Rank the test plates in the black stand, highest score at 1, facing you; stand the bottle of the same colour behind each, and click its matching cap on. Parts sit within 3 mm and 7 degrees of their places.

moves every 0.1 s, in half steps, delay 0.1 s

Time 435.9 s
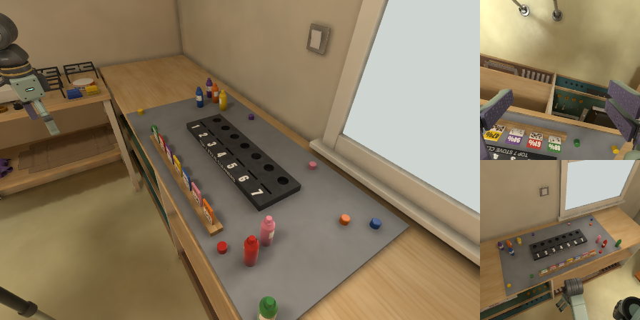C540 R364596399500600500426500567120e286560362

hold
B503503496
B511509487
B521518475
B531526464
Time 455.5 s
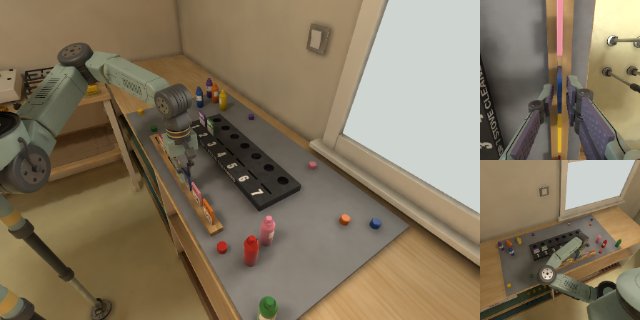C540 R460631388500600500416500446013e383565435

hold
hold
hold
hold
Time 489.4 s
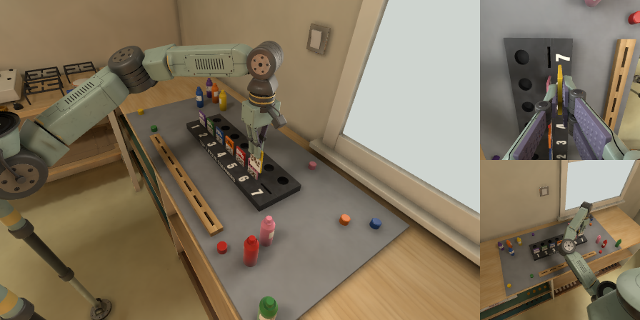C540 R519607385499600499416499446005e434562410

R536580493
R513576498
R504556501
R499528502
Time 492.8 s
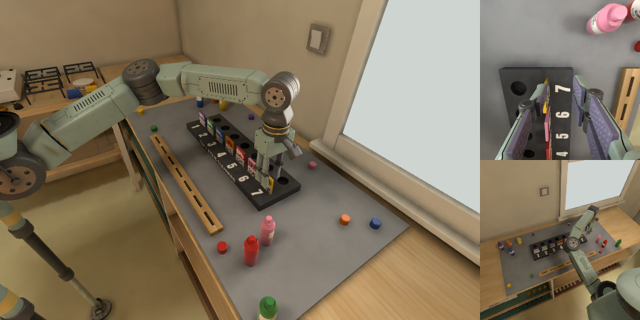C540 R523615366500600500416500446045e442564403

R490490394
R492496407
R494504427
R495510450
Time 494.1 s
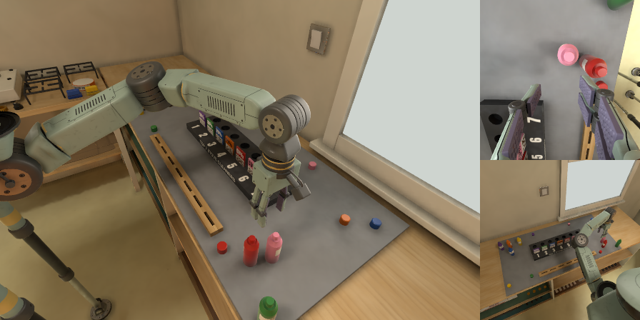C540 R521615340500600500418500443054e448563393

R507498471500462500500
R507500471500462500500
R508502469500462500500
R507506471500464500500
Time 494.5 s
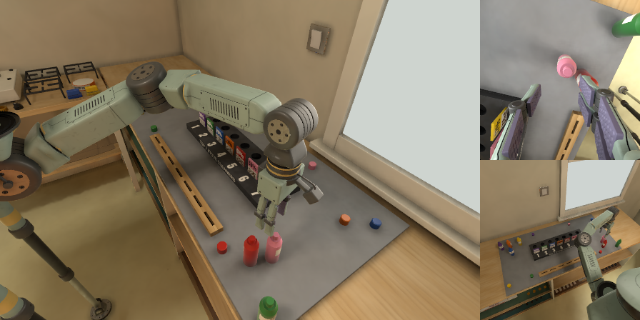C540 R522614333500600500438500421054e450562386

R506508475500468500500
R504504487500480500500
R502502494
hold
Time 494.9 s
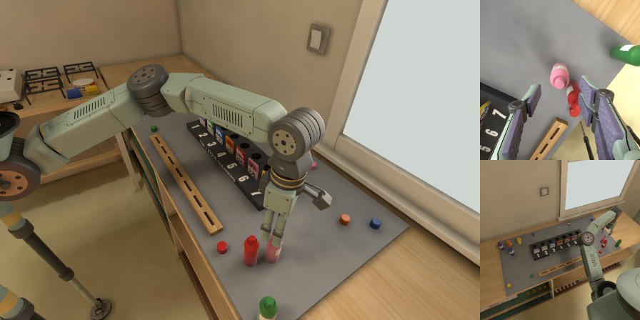C540 R524615329500600500454500411054e452562384

hold
hold
R500522500
R500548500
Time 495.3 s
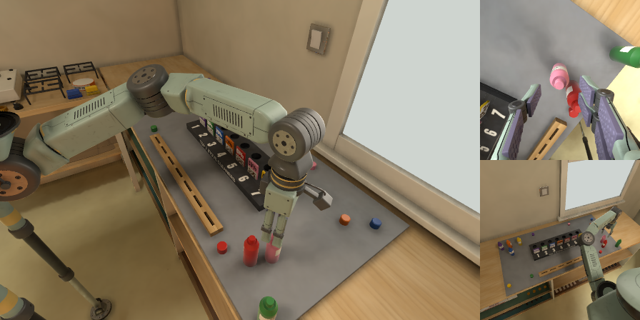C540 R524616329500600500454500411054e452562384

R500566500
R500564500
R501552498
R500540500500500500476
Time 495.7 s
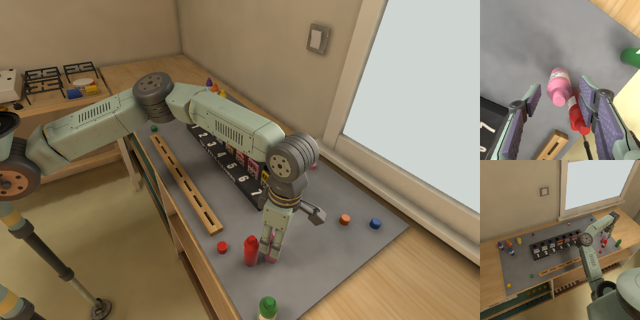C540 R524629329500600500454500411054e453568386

R500524500
R500512500
hold
hold
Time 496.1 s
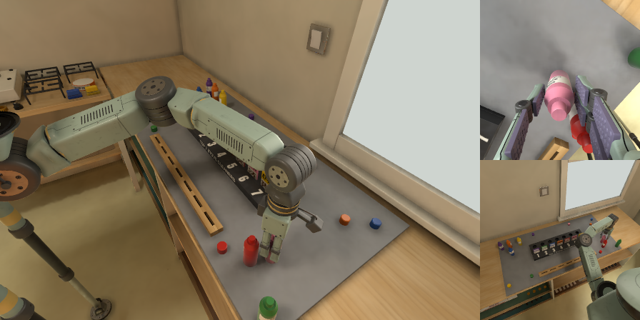C540 R524633329500600500454500411035e453569386

hold
hold
R500500500500500500494
hold
hold
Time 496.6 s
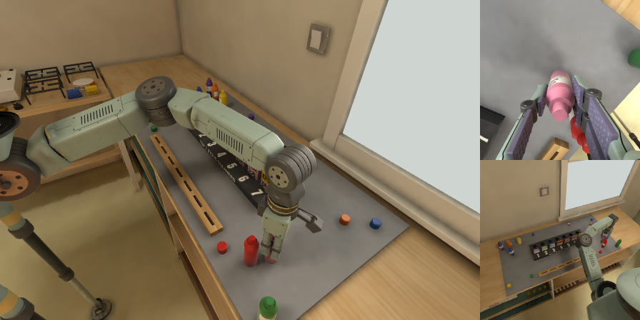C540 R524633329500600500454500411034e454569386

R500490500
R500480500
R499468502
R501456504
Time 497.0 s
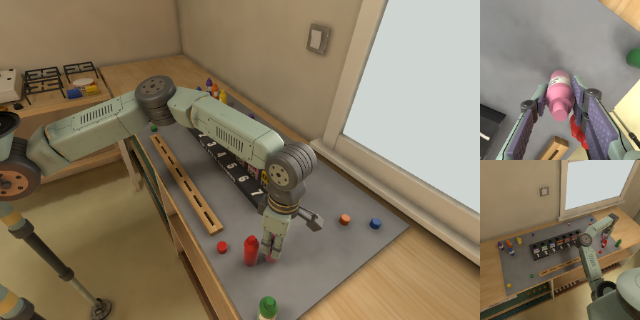C540 R524630329500600500454500411033e453568386

R501432515500506500500
R502412528500510500500
R502416551500514500500
R505430575500516500500
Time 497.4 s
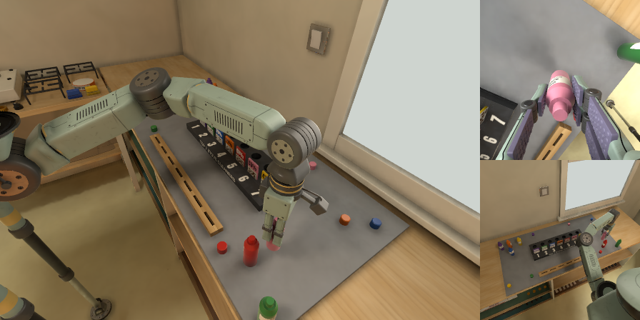C540 R524615333500600500450500414033e450561387

R505458594500518500500
R507478603500518500500
R507492607500518500500
R507494607502518501500
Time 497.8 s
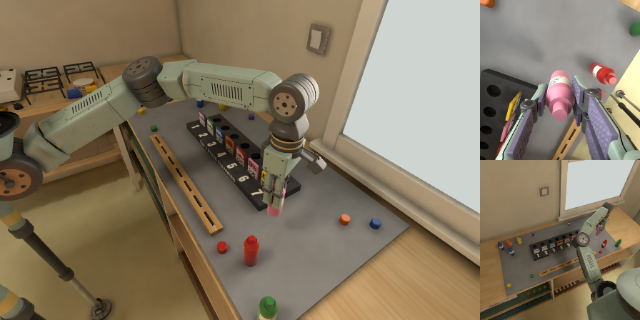C540 R525607353500600499439500421033e445560395

R506496607502516501500
R506496607500516500500
R507496607500518500500
R507496609502518501500
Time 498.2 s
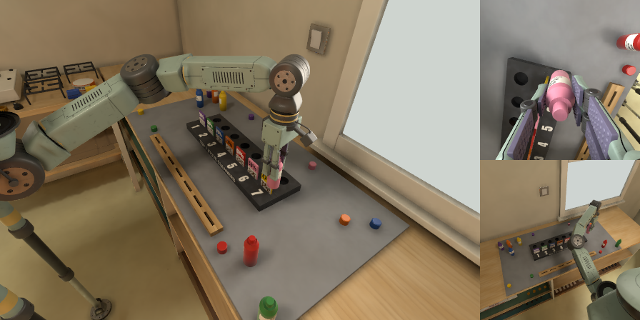C540 R526607375500600499430499429033e441562402

R506496607502516501500
R506502605501516498500
R506522599501518498500
R505544588500518500500
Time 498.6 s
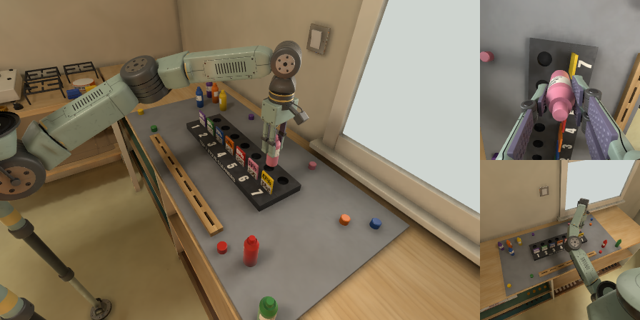C540 R528607398500600499421500438033e439565405

R505562563502514501500
R504572535503510499500
R501564515
R501546504
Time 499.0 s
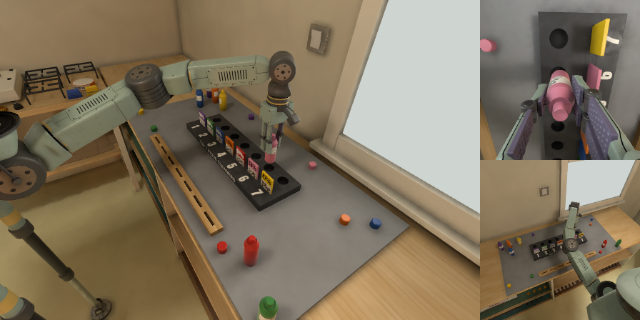C540 R529620409500600500416500446033e439572409

R501524498
hold
hold
hold
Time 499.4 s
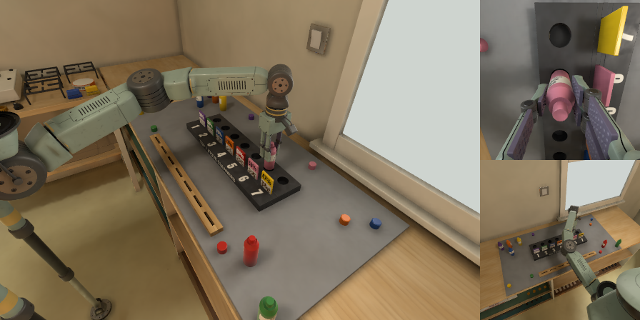C540 R529625409500600500416500446033e439573410

hold
R500500500
R500504500
R502508501
R501512503
R500518500
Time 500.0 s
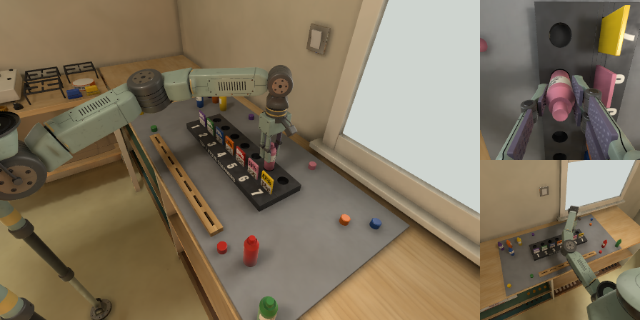C540 R529626409500600500416500446033e439574410

R498522499
R500522500
R500516500
R500508500
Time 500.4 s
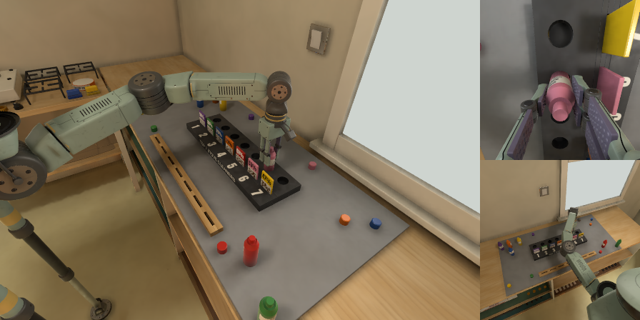C540 R529630409500600500416500446033e439576411

hold
R500500500
hold
R500500500500500500518
hold
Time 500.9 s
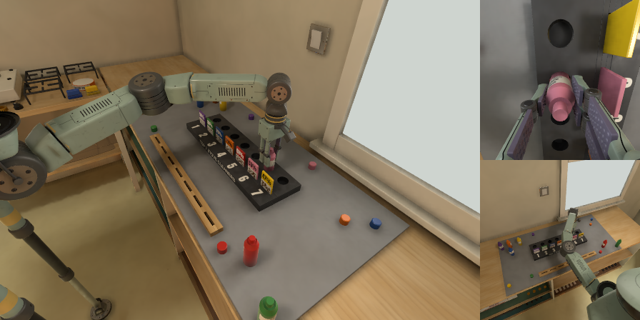C540 R529630409500600500416500446034e439576411

hold
hold
hold
hold
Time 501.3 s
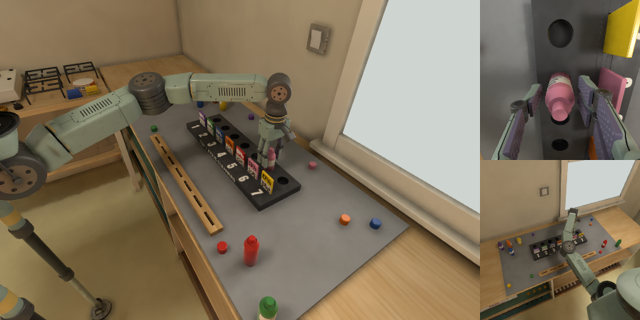C540 R529630410500600500416500446051e438576411

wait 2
R500466500
R501432498500500500503
R498420493
R495438482
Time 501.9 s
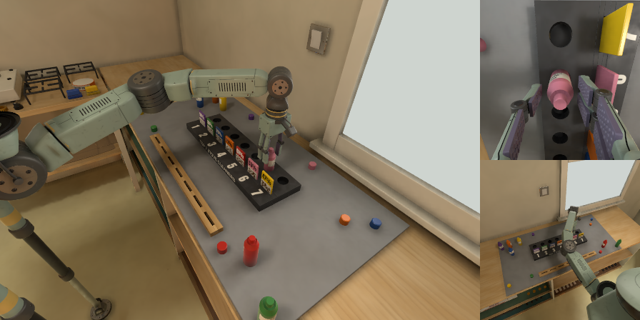C540 R529622409500600500416501446053e439571409

R489450450
R482456419
R476474400
R474488391
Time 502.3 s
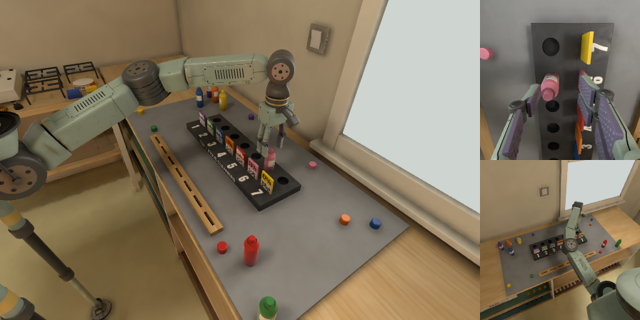C540 R526611397501600501416501446054e437565408

R475502389
R475502389497500501500
R473502388
R474502391
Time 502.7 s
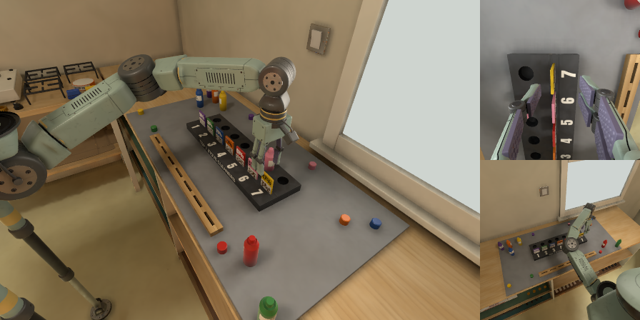C540 R520611374500600500416500446054e437563407

R474502391
R474502391
R474502391
R476502393
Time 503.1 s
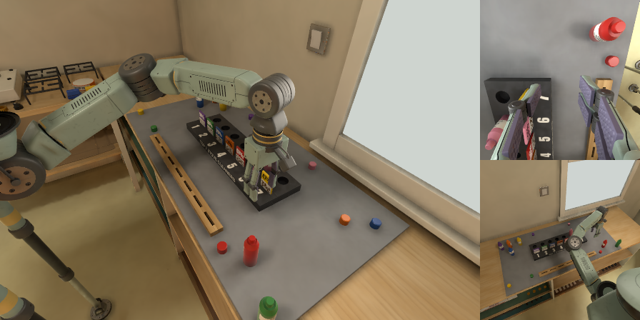C540 R515612351500600500416500446054e441561401

R476506398
R479508409
R485514430
R489516455
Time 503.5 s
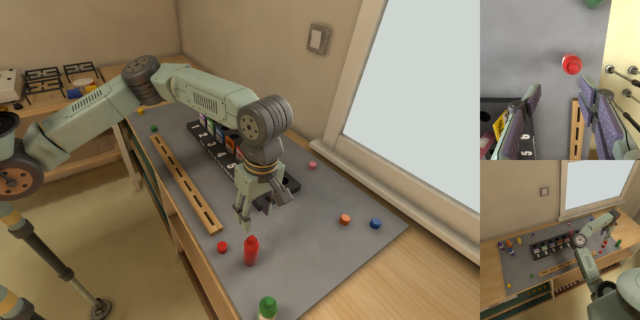C540 R510613331500600500416500446054e446560393

R494512479
hold
hold
hold
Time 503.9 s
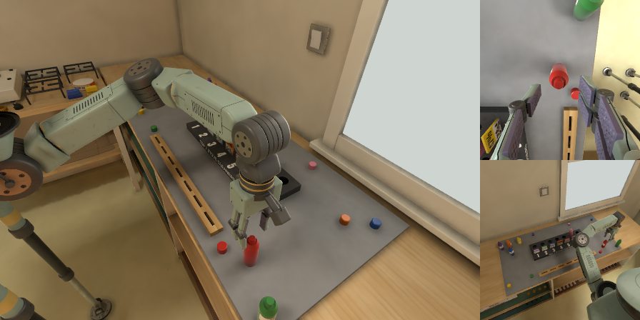C540 R509615327500600500416500446054e447561392

hold
hold
R501500503
hold
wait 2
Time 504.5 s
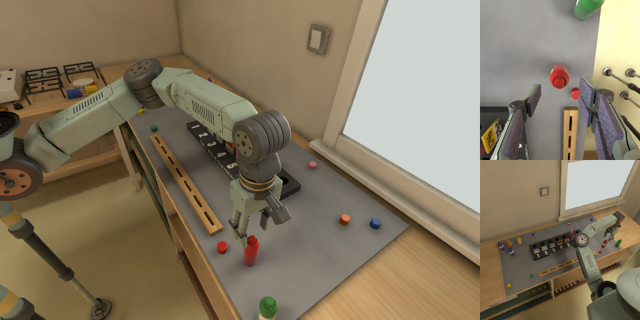C540 R509615327500600500416500446054e447561392

R501524498
R501550498
R500566500
R500564500
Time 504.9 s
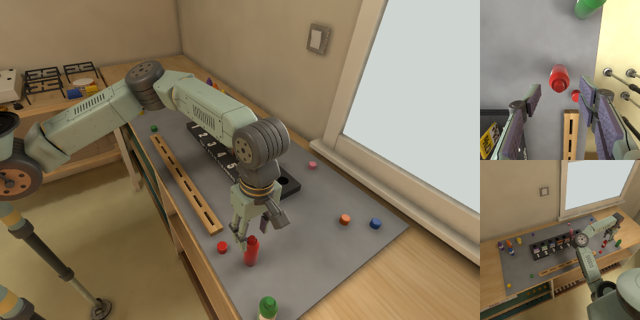C540 R509620327500600500416500446054e448563393

R500554500
R500542500500500500476
R500524500
R500510500
